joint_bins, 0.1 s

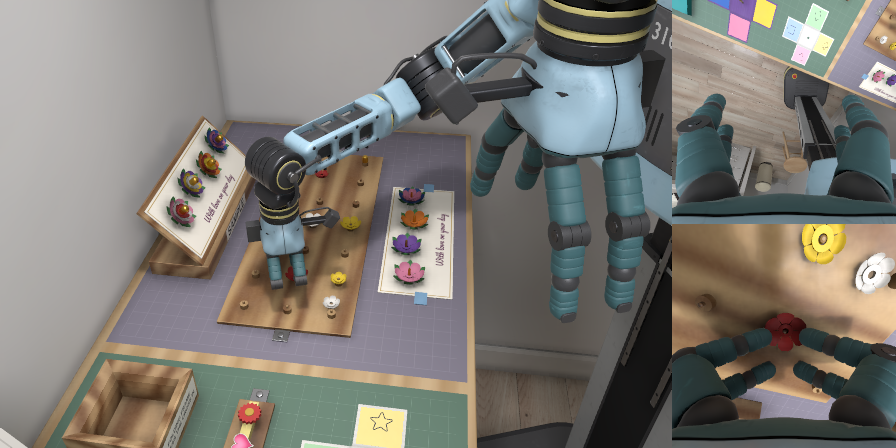R joints 27 31 -39 83 -140 87 119, 476 -234 7, 0 0 -100, 1 100 0, 22, tips 19 -18 109, 19 21 109, -19 17 109, -19 -16 109. L joints 140 63 -105 124 -54 103 -28, 330 220 440, 0 0 -100, 0 -100 0, 112, tips 19 66 131, 19 -66 131, -19 -66 131, -19 66 131. Torso joints 786. Base. Camera 534 523 715, -15 -77 -62, -98 20 -2

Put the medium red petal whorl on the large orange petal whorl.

128 130 129 133 129 131 129 15 128 128 128 128 128 128 128 128 128 128 128 128 128 128 128 128 128 128 128 255 128 128 128 128 128 128 128 128 128 128 128 128 128 128 128 128
